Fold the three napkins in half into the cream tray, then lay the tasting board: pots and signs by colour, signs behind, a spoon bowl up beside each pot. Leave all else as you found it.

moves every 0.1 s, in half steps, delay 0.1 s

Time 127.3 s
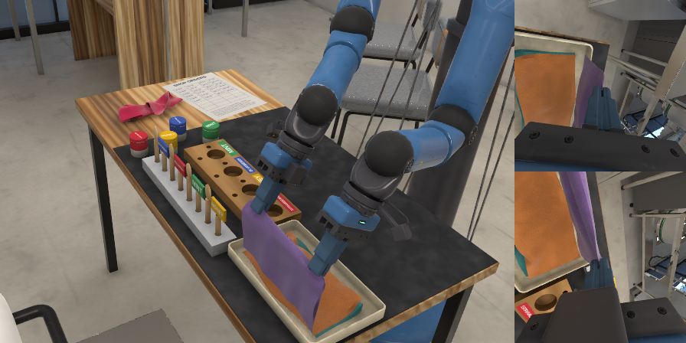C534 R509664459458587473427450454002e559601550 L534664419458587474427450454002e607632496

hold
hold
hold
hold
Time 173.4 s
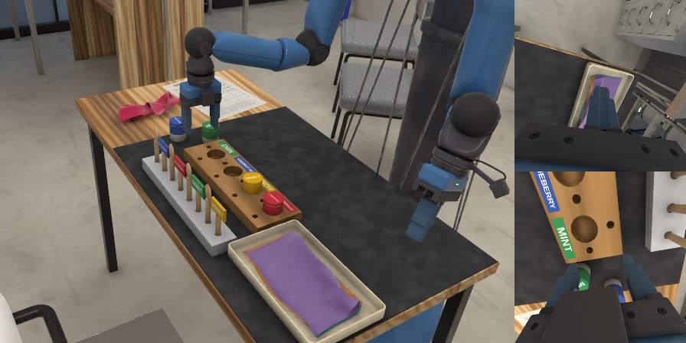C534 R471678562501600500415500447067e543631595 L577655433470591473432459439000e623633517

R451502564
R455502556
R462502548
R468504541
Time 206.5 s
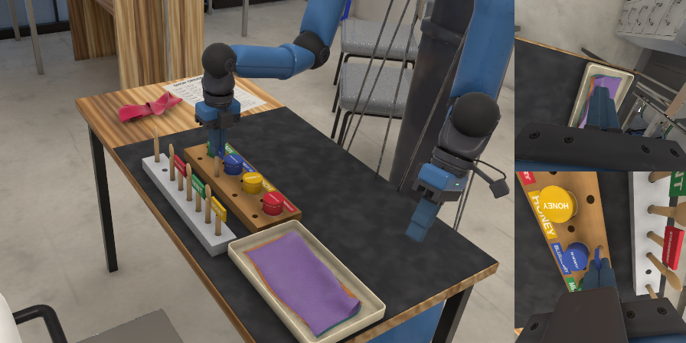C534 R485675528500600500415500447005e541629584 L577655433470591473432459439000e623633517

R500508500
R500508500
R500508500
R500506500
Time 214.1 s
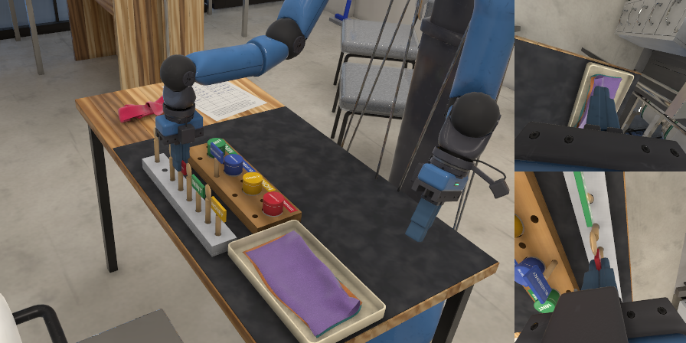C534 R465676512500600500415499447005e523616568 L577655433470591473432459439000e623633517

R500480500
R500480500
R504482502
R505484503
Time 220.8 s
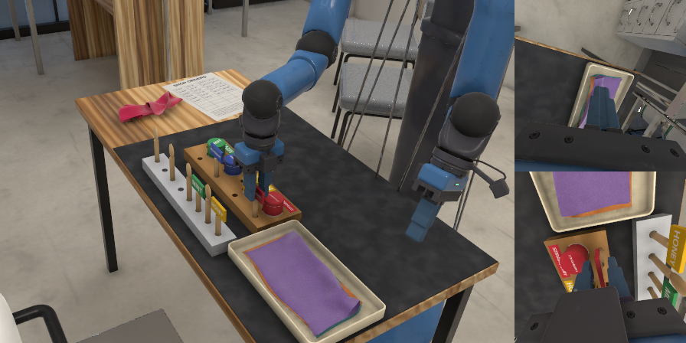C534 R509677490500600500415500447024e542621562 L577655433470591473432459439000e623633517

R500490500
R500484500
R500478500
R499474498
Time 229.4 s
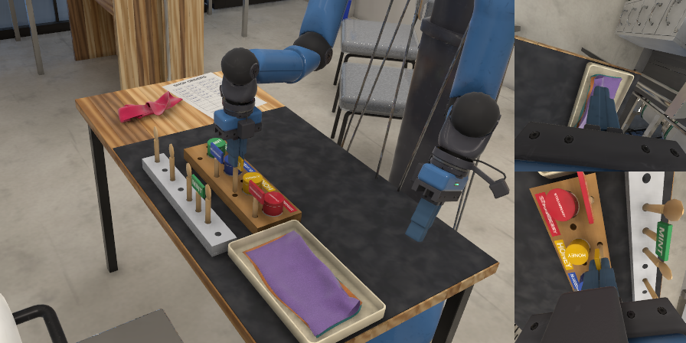C534 R497669509500600500415500447005e541626574 L577655433470591473432459439000e623633517

hold
hold
hold
R498502501
R498506501
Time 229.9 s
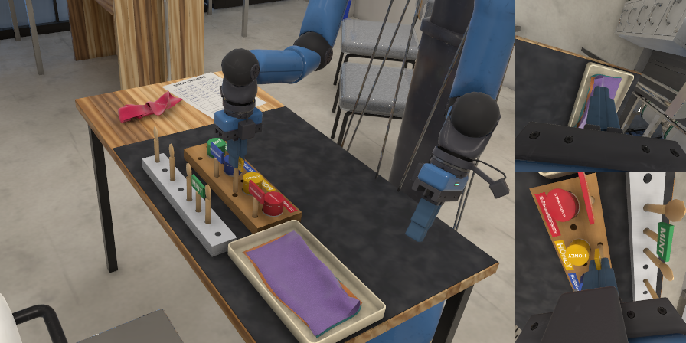C534 R497670509500600500415500447005e541626574 L577655433470591473432459439000e623633517

R501508502
R501506502
R500506500
R500508500
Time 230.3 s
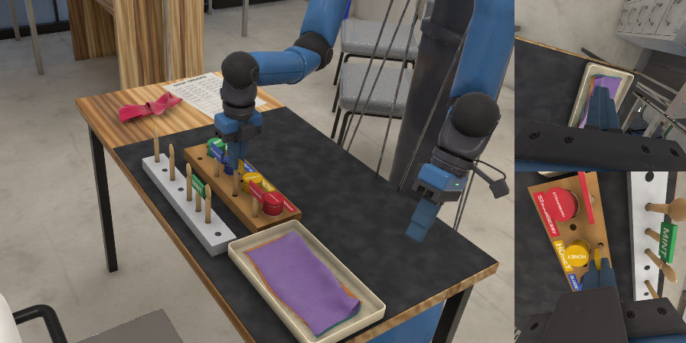C534 R497671509500600500415500447005e541626575 L577655433470591473432459439000e623633517

R500508500
R500506500
R500506500
R500508500
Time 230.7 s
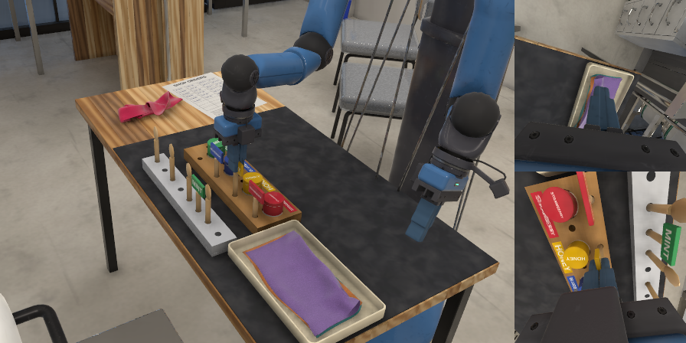C534 R497673509500600500415500447005e542626575 L577655433470591473432459439000e623633517

R500508500
R500508500
R500506500
R500506500
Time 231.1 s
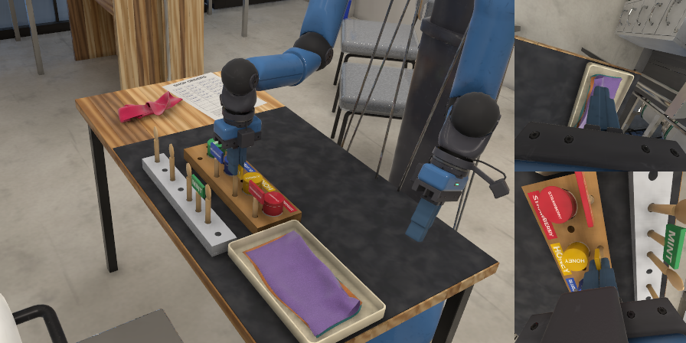C534 R497675509500600500415500447005e542626575 L577655433470591473432459439000e623633517

R500508500
R500508500
R500508500
hold
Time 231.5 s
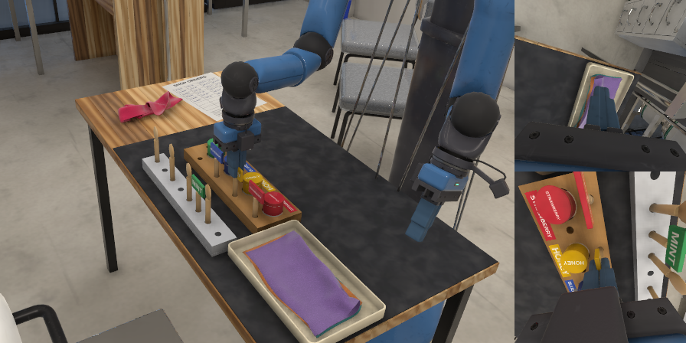C534 R497677509500600500415500447005e542626575 L577655433470591473432459439000e623633517

hold
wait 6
R500500500500500500519
hold
hold
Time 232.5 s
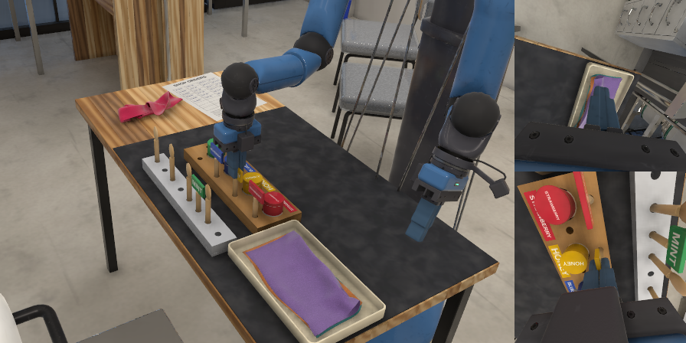C534 R497677509500600500415500447007e542626575 L577655433470591473432459439000e623633517

hold
hold
hold
hold
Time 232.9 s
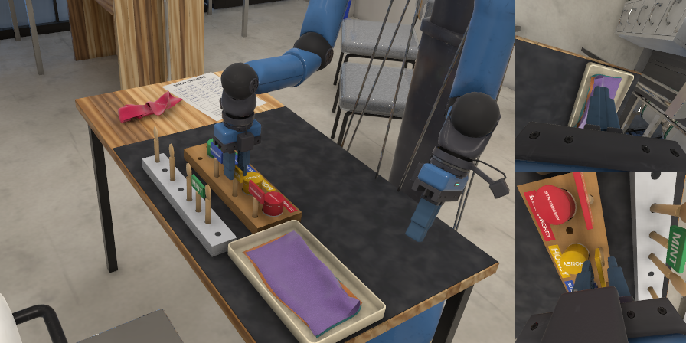C534 R497677509500600500415500447024e542626575 L577655433470591473432459439000e623633517

hold
R501496502
R501490502
R500484500
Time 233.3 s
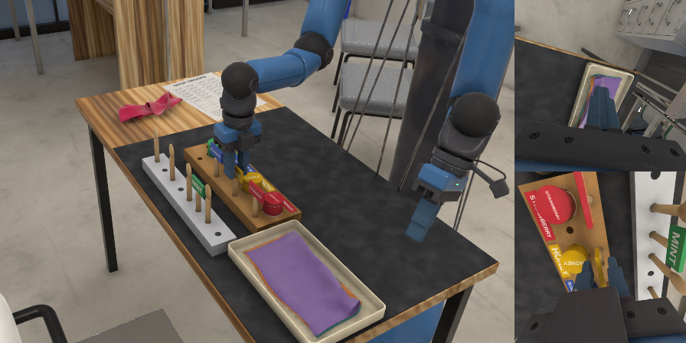C534 R497677509500600500415500447024e542626575 L577655433470591473432459439000e623633517

R500478500
R500472500
R499472498
R493478495
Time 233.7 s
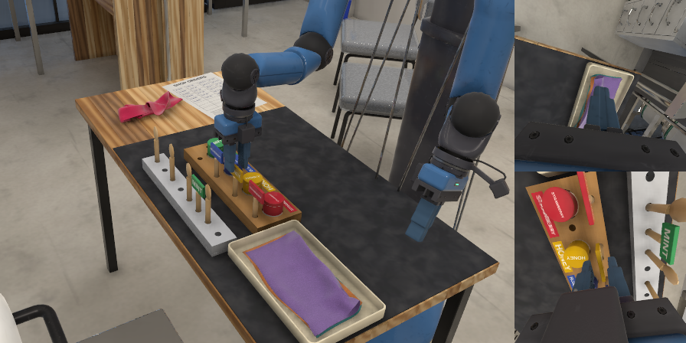C534 R497671509500600500415500447024e542626575 L577655433470591473432459439000e623633517

R486484486
R468488467
R450490450
R446494451
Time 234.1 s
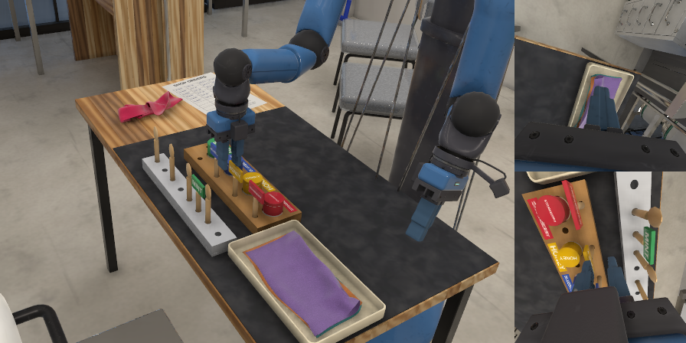C534 R492668504500600500415500447024e538623570 L578655433470591473432459439000e623633517

R449498459
R455500469
R464500477
R475502484500498500500
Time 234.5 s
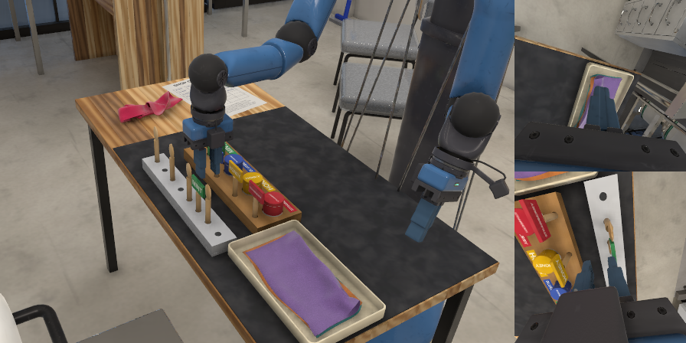C534 R481668495500600500415500447024e529615560 L577655433470591473432459439000e623633517

R483502491
R488502494
R493502495
hold
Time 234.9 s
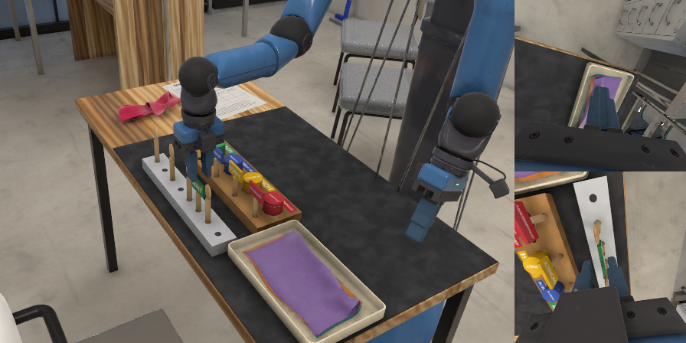C534 R478669493501600501416501446024e526611557 L577655433470591473432459439000e623633517

hold
hold
R500502500
R498506501
R498512501
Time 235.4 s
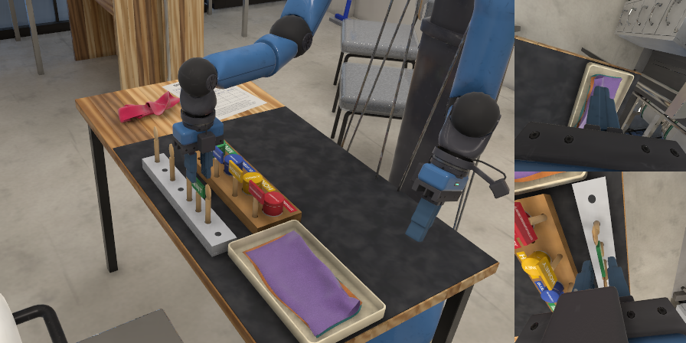C534 R477669493500600500416500446024e525611556 L577655433470591473432459439000e623633517

R500518500
R500520500498502501500
R500520500
R501522502
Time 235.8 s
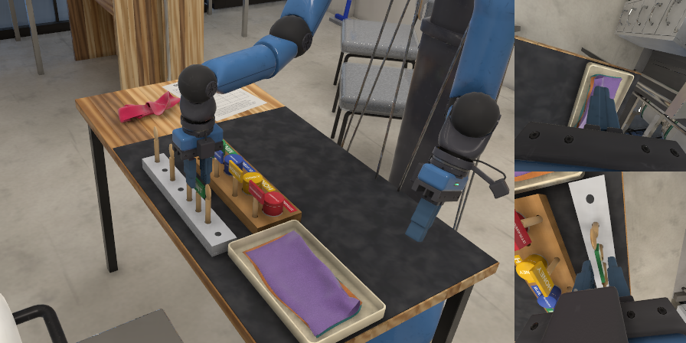C534 R477673493500600500415500447024e525611556 L577655433470591473432459439000e623633517

R500518500
R500512500
R500508500
hold
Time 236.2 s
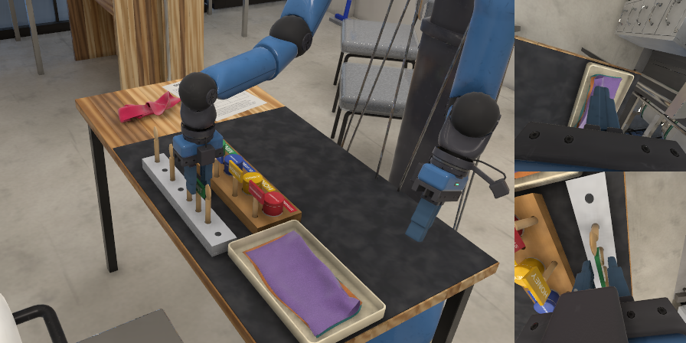C534 R477677493500600500415500447024e525611557 L577655433470591473432459439000e623633517

hold
hold
R500500500500500500495
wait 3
R500498500500500500495
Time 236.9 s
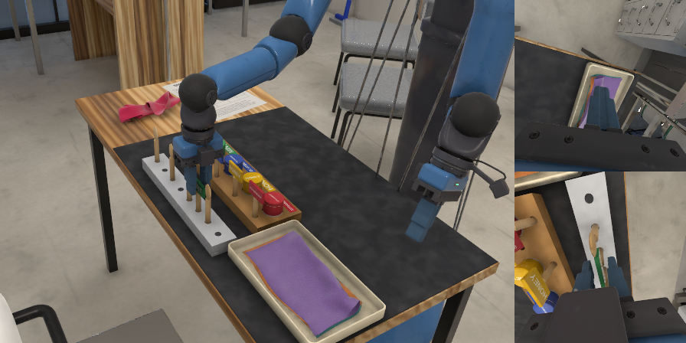C534 R477677493500600500415500447019e525611556 L577655433470591473432459439000e623633517

hold
R500500500500500500495
hold
R501500502500500500497
